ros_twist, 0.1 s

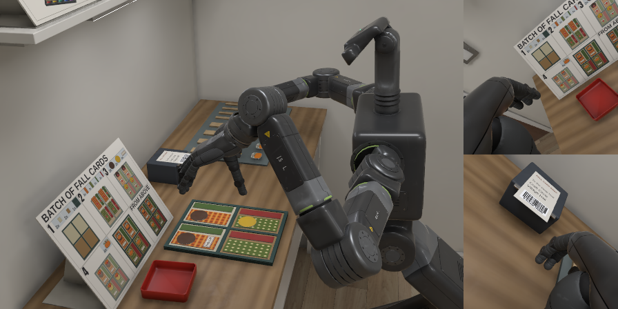R 531 -247 881, -1 0 -100, 100 -1 -1, 62, tips 15 9 124, 24 85 125, 7 85 125, -10 40 66, -21 39 59. L 360 422 1168, 0 0 -100, -100 0 0, 96, tips 15 12 123, 21 -106 124, 4 -106 125, -13 -107 122, -28 -104 102. Base. Camera 69 1291 1725, 25 -85 -47, -96 -26 -3

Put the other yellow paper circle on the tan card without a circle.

right_twist: {linear: {x: 0.013, y: -0.233, z: -0.008}, angular: {x: 0.04, y: -0.01, z: -0.01}}
right_gripper: {position: 0.062}
right_thumb: {thumb_x: 0.000, thumb_y: 0.000, thumb_z: 0.000}
right_index: {index_x: 0.000, index_y: 0.000, index_z: 0.000}
right_middle: {middle_x: 0.000, middle_y: 0.000, middle_z: 0.000}
right_ring: {ring_x: 0.000, ring_y: 0.000, ring_z: 0.000}
right_little: {little_x: 0.000, little_y: 0.000, little_z: 0.000}
left_twist: {linear: {x: 0.000, y: 0.000, z: 0.000}, angular: {x: 0.00, y: 0.00, z: 0.00}}
left_gripper: {position: 0.096}
left_thumb: {thumb_x: 0.000, thumb_y: 0.000, thumb_z: 0.000}
left_index: {index_x: 0.000, index_y: 0.000, index_z: 0.000}
left_middle: {middle_x: 0.000, middle_y: 0.000, middle_z: 0.000}
left_ring: {ring_x: 0.000, ring_y: 0.000, ring_z: 0.000}
left_little: {little_x: 0.000, little_y: 0.000, little_z: 0.000}
cmd_vel: {linear: {x: 0.000, y: 0.000}, angular: {z: 0.00}}
